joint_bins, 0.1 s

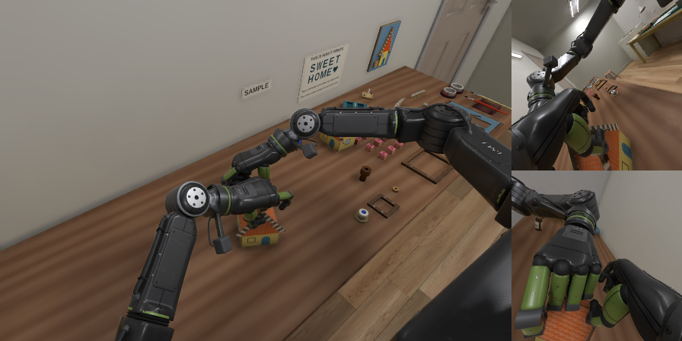R joints 82 32 -90 84 118 -41 -25, 514 10 110, -15 31 -94, 42 88 23, 22, tips 16 21 107, 17 72 107, 6 44 74, -10 40 66, -21 39 59. L joints 47 27 -46 95 104 -66 -59, 432 -21 108, -1 -50 -87, 17 85 -49, 20, tips 17 -21 106, 17 -73 107, 5 -40 63, -10 -40 66, -21 -39 60. Torso joints 285. Base. Camera 86 304 670, 59 -45 -67, -56 -82 6

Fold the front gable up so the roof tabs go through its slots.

130 130 129 131 128 127 130 74 128 123 130 127 133 132 128 128 128 128 128 128 128 128 128 127 131 130 132 129 127 129 68 127 133 131 127 123 132 128 126 132 128 128 128 128 128 128 128 128 128 128
